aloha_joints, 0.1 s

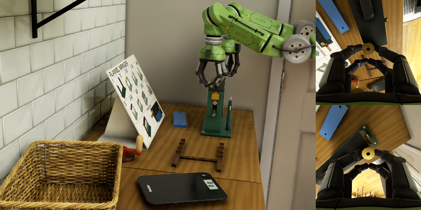R joints -10 18 69 22 127 139 -98, 600 -110 1103, 0 0 -100, -59 -81 0, 23, tips 18 -19 146, 18 19 146, -18 7 141, -18 -7 141. L joints -7 46 16 53 115 153 105, 657 126 1103, 0 1 -100, -95 31 1, 23, tips 19 19 146, 18 -20 146, -18 -6 141, -18 6 141. Torso joints 841. Base. Camera 581 1712 1442, 16 -95 -26, -98 -18 5
[-0.127, 0.796, 0.286, 0.920, 2.012, 2.670, 1.825, 0.18, 0.019, 0.019, 0.146, 0.018, -0.020, 0.146, -0.018, -0.006, 0.141, -0.018, 0.006, 0.141, -0.169, 0.315, 1.201, 0.380, 2.209, 2.427, -1.706, 0.18, 0.018, -0.019, 0.146, 0.018, 0.019, 0.146, -0.018, 0.007, 0.141, -0.018, -0.007, 0.141, 0.841, 0.000, 0.000, 0.000]

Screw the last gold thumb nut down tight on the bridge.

[-0.134, 0.814, 0.320, 0.832, 2.092, 2.579, 1.376, 0.06, 0.019, 0.006, 0.142, 0.018, 0.000, 0.139, -0.018, 0.000, 0.139, -0.018, 0.000, 0.140, -0.177, 0.370, 1.072, 0.488, 2.159, 2.493, -1.218, 0.06, 0.018, -0.007, 0.142, 0.018, -0.001, 0.139, -0.018, 0.001, 0.139, -0.018, -0.001, 0.139, 0.841, 0.000, 0.000, 0.000]
